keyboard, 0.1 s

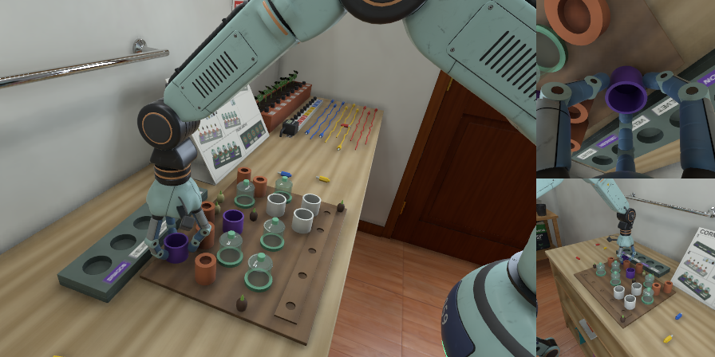R -131 442 489, 1 100 0, -100 1 6, 43, tips 0 -29 147, 26 16 147, -25 15 147. Base. Camera 481, 5 49 87, 99 -11 0

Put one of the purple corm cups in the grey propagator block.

> x17 thumb 0 4 -2 index -5 -2 -2 middle 4 -2 -1
